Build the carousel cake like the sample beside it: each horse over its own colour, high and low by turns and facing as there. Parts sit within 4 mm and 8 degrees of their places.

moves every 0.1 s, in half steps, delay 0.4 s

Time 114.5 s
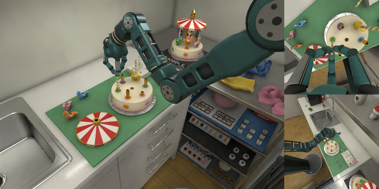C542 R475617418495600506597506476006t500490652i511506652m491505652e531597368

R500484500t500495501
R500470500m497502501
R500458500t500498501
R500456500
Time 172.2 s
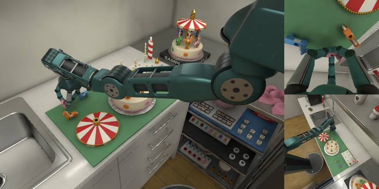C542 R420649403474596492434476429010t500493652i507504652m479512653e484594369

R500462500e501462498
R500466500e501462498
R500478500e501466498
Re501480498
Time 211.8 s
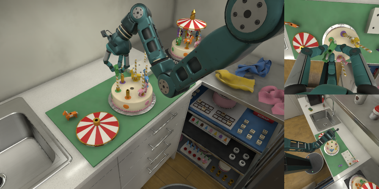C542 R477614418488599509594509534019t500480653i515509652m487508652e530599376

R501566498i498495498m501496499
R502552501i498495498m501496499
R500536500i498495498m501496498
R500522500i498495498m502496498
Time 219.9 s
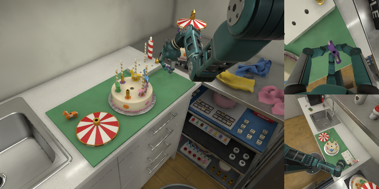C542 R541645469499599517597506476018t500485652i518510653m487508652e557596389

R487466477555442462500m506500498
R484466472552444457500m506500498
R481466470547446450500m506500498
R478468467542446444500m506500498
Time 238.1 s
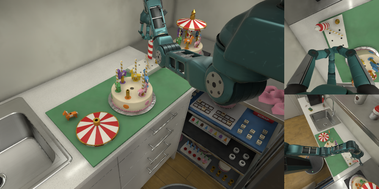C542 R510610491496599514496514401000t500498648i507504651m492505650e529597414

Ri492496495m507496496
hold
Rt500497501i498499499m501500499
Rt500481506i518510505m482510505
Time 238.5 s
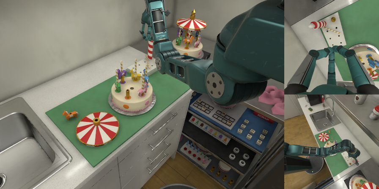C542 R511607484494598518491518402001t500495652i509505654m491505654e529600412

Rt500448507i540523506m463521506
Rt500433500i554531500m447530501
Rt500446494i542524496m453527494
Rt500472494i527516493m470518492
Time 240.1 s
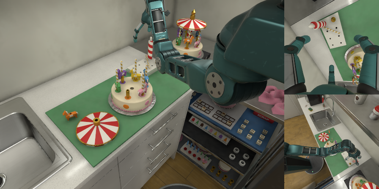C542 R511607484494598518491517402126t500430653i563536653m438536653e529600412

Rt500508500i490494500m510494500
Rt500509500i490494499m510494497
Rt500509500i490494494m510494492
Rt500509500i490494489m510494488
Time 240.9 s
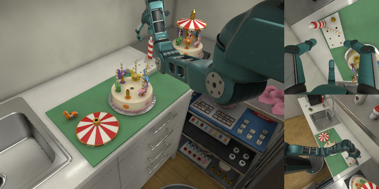C542 R511607484494598518491517402076t500447653i538522651m464521649e529600412

Rt500511490
Rt500509495
Rt500507499
Rt500503501
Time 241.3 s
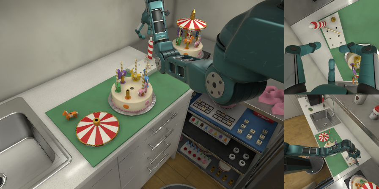C542 R511607484494598518491517402046t500461646i525514637m476514637e529600412

Rt500497501i493496496m507496496
Rt500502500i500500499m501500500
Rt500503499i501501501
hold
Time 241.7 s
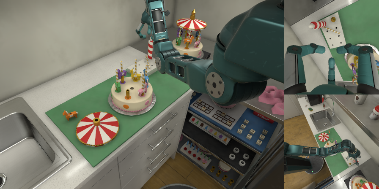C542 R511607484494598518491517402033t500473636i520512637m479512636e529600412

hold
R500488500
R500476500
R500464500
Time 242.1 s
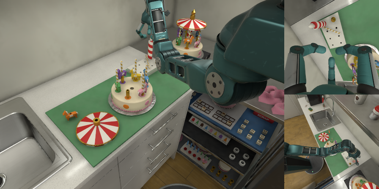C542 R511607484494598518491517402028t500476637i519511635m482511636e529600412

R500464500
R500486503497504500500
R502516507494508501500
R506550515493514499500
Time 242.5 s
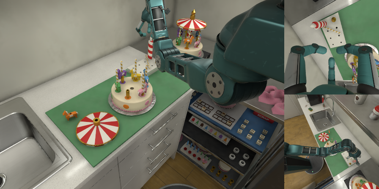C542 R511604484494598518491517402029t500477636i520511637m480511636e529599413

R512572520490520500500
R518598522488528499500
R521612522487530497500
R517618514487528495500
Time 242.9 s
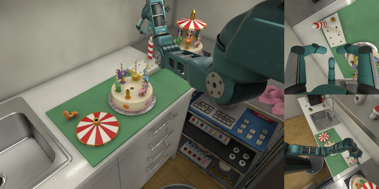C542 R511602484494599516489515402029t500477636i520511637m480511636e529595414

R512610504488522496500
R501588496491514498500
R493566492493508499500
R492552494
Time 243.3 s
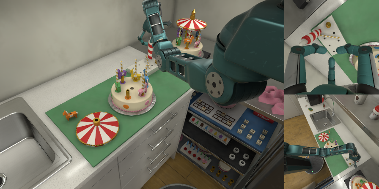C542 R515624489498600507470506405029t500477636i520511637m480511636e530599413

R497546498
R498536499
R500522500
R500508500
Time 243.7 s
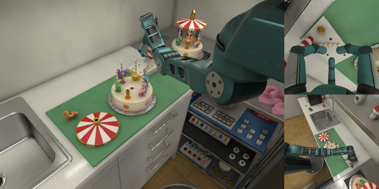C542 R515641488500600500461500408029t500477636i520511637m480511636e530602412

hold
hold
R500508500
R499518502
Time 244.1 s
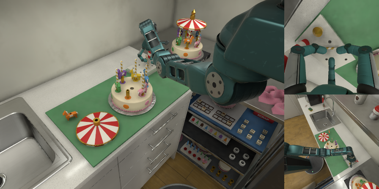C542 R515647488500600500461500408029t500477636i520511637m480511636e530604411

R499530502
R500534500
R500528500
R501518498
R500508500500500500500
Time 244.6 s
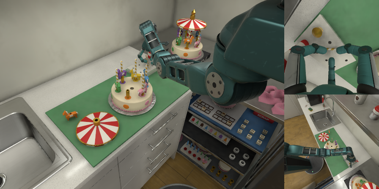C542 R515649488500600501461501408029t500477636i520511637m480511636e530605411

hold
hold
hold
hold
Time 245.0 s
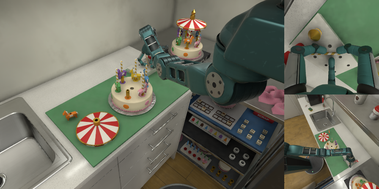C542 R515654488500600501461500408029t500477636i520511637m480511636e531606410

hold
R500502500
hold
R500502500t500503500i497498500m502499500
Rt500505500i495497500m504498500
Rm504498500
Rt500504500i495497500m504498500
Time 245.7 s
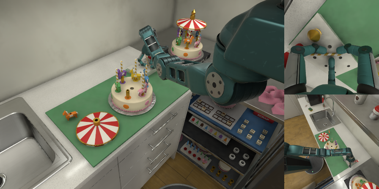C542 R515655488500600500461500408029t500477636i520511637m480511636e531606410

Rt500503500i495497500m504498500
Rt500504500i495497500m504498500
Rt500504500i495497500m504498500
Rt500504500i495497500m504498500
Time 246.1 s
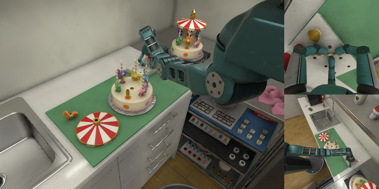C542 R515655488500600500461500408021t500481636i516509637m483510636e531606410

Rt500504500i495497499m500500499
R500502500t500504500i494497499m500500499
Rt500505500m500500499
Rt500505500
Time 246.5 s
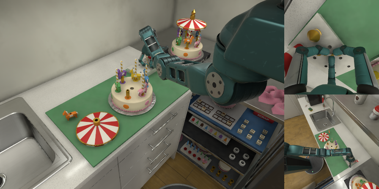C542 R515655488500600500461500408011t500486636i510506637m487507637e531606410

Rt500505500
Rt500501498i496498497m503498498
R498504499t500502497i494496495m506497497
hold
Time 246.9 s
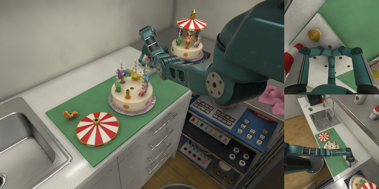C542 R515655488500600500461500408005t500491637i506504638m486508637e531606410

Rt500503498
hold
Ri494496496
hold
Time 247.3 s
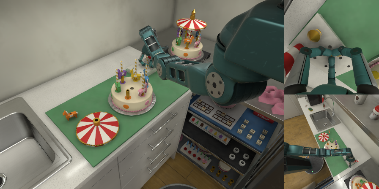C542 R515655488500600501461500408004t500492637i506504638m486508637e531606410

hold
Rm506497497
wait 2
R498496496
R496488492
R493480489
R494476488
R496482492
R498492496
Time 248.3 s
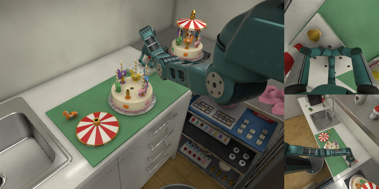C542 R515655488500600500461500408004t500492636i506503637m487508637e531606410

hold
hold
hold
R500492500e502490501
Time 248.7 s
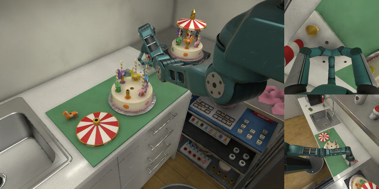C542 R514651486500600501461500408004t500492637i506503638m486508637e530608409

R500482500e502480501
R500468500e502466501
R501458498e502456501
R501446498e500448503
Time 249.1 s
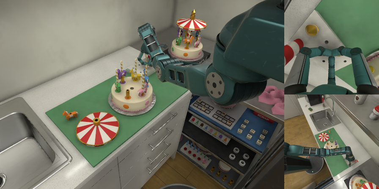C542 R514651486500600500461500408004t500492637i506503638m486508637e530608409

R500438500e500446503
R500440500e500446503
R500448500e500450503
R500454500e502452501
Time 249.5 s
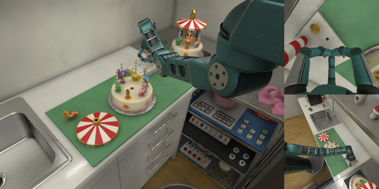C542 R514644486500600500461500408004t500492637i506503638m486508637e530602409

R500454500e500452500
R500452500e500450500
R500452500e500452500
R500452500e499452502
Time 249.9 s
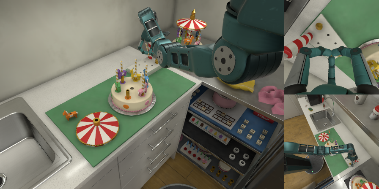C542 R514632486500600500461500408004t500492637i506503638m486508637e530591409

R500454500e500454500
R500454500e500454500
R500456500e500454500
R500462500e500454500
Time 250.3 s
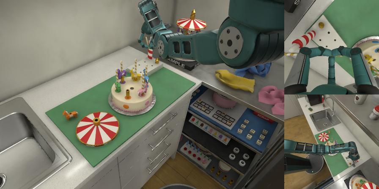C542 R514622486500600500461500408004t500492637i506503638m486508637e530581409

R501474498e501464498
R501486498
hold
hold
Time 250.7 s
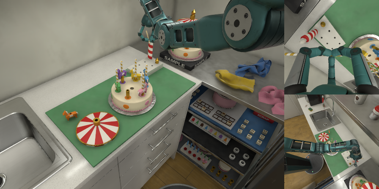C542 R514613486500600500461500408004t500492637i506503638m486508637e530572409

hold
hold
R488500499500502503500
R474502495502508507500
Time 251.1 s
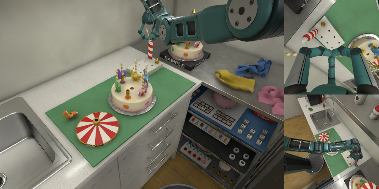C542 R514611486500600500461500408004t500492637i506503638m486508637e530567409

R452504490507514513500
R431506484514522518500
R405508479517530526500
R387506475521536534500
